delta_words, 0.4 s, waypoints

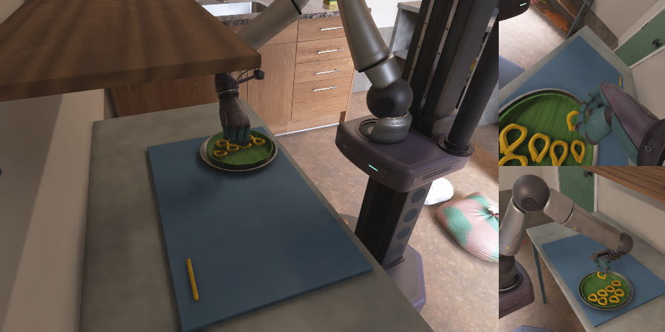R -28 510 803, -1 100 0, 33 0 -94, 0, tips 17 37 107, 19 51 108, 7 44 69, -10 41 62, -21 40 56. Base. Camera 586, 0 59 81, 100 1 0

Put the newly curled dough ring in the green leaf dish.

R right 3 down 6 away 35 tipaway 0t500503499i501498498m500500501r500500500l501499500 B499500500
